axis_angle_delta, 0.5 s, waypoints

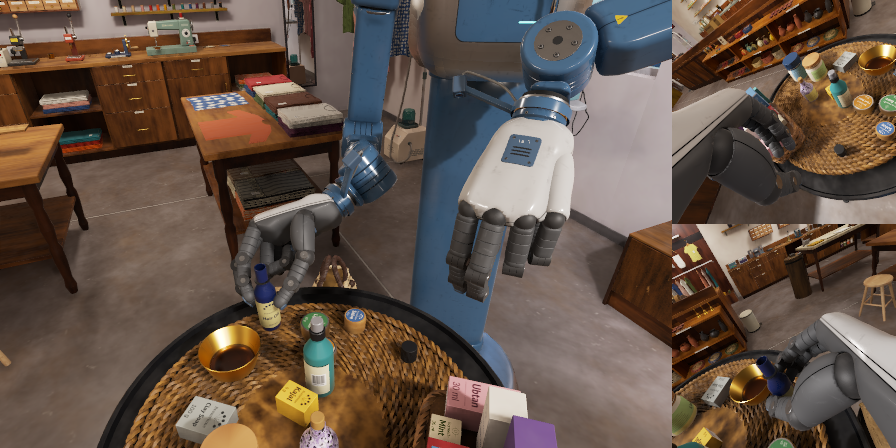R 657 -340 1100, 82 0 -58, -1 -100 -1, 29, tips 22 39 177, 34 87 178, 9 90 178, -14 61 79, -31 60 72. L 661 -30 1199, 1 0 -100, -95 31 -1, 32, tips 21 -40 177, 34 -93 178, 9 -93 177, -14 -57 94, -30 -55 84. Camera 1130 -97 1536, -83 -22 -51, -24 97 -2

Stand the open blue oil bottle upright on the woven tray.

right position: 0.1 0.1 4.4; rotation: -0.23 0.80 0.55 2.1; gripper: 4.4; thumb: 0.0 -0.8 0.0; index: 0.0 1.1 0.0; middle: 0.0 0.9 0.0; ring: 0.0 -0.2 0.3; little: 0.0 -0.2 0.4
left position: 0.0 6.2 0.0; rotation: -0.22 0.97 0.13 0.2; thumb: 0.0 0.0 0.0; index: 0.0 0.0 0.0; middle: 0.0 0.0 0.0; ring: 0.0 0.0 -0.1; little: 0.0 0.0 0.0
